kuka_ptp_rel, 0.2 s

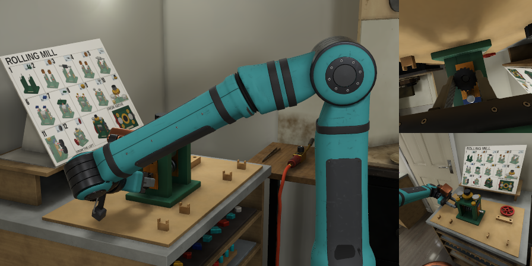R joints -15 -3 122 -62 97 125, 543 -75 78, -10 -93 -36, 99 -11 0, 39. Camera -54 1172 576, 33 -91 -27, -94 -34 0

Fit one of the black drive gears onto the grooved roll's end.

PTP_REL {A1 0.42, A2 -0.14, A3 0.14, A4 -0.23, A5 -0.33, A6 -0.18}
GRIP(29.1)
